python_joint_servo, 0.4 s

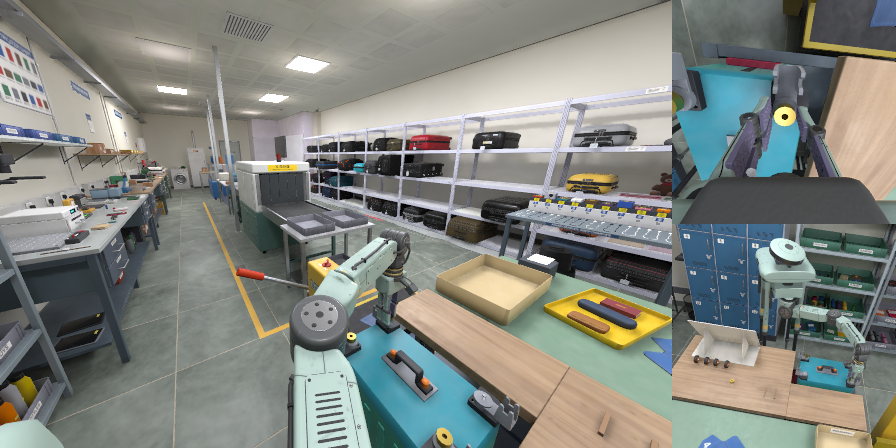R joints -55 102 91 55 -100 -96 -77, 817 293 54, 0 0 -100, 97 -25 0, 32. Torso joints 620. Base. Head 37 17. Camera 230 57 536, 76 58 -29, 61 -80 0
arm.servo_j([-0.953, 1.782, 1.582, 0.967, -1.751, -1.681, -1.342])
arm.gripper.move(0.032)
torso.move(0.620)
base.move(0.000, 0.000, 0.000)
head.move(0.650, 0.293)

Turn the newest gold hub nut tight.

arm.servo_j([-0.946, 1.818, 1.650, 0.963, -1.817, -1.649, -2.267])
